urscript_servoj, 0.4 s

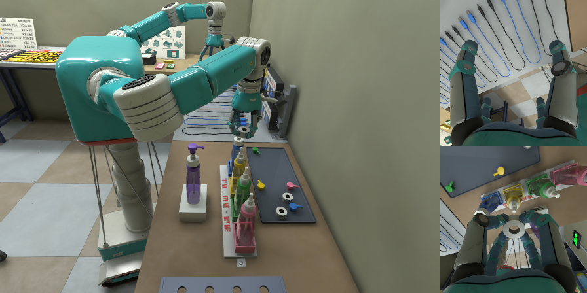R joints 72 98 -53 112 108 -97 -155, 378 -432 258, 1 0 -100, -99 -16 -1, 26, tips 0 -20 122, 21 0 123, 0 20 122, -19 0 121. L joints 105 49 -74 91 -70 97 -25, 463 139 294, 0 0 -100, 0 -100 0, 126, tips 0 73 123, 73 0 123, 0 -73 123, -73 0 123. Torso joints 413. Base. Camera 118 -954 602, 28 77 -57, 95 -31 5
servoj([1.2544, 1.7036, -0.9249, 1.9539, 1.8803, -1.7002, -2.6976]) # right
rq_move(203) # right
set_thumb([0.000, -0.020, 0.122]) # right
set_index([0.021, 0.000, 0.123]) # right
set_middle([0.000, 0.020, 0.122]) # right
set_ring([-0.019, 0.000, 0.121]) # right
servoj([1.8382, 0.8578, -1.2987, 1.5839, -1.2154, 1.6889, -0.4293]) # left
rq_move(0) # left
set_thumb([0.000, 0.073, 0.123]) # left
set_index([0.073, 0.000, 0.123]) # left
set_middle([0.000, -0.073, 0.123]) # left
set_ring([-0.073, 0.000, 0.123]) # left
set_torso([0.413])
set_base([0.000, 0.000, 0.0000])

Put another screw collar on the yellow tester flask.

servoj([1.1152, 1.6983, -0.9673, 2.0205, 1.7907, -1.5381, -2.8985]) # right
rq_move(233) # right
set_thumb([0.000, 0.006, 0.107]) # right
set_index([-0.015, 0.000, 0.098]) # right
set_middle([0.000, -0.014, 0.098]) # right
set_ring([0.015, 0.000, 0.098]) # right
set_base([0.000, 0.000, -0.0004])
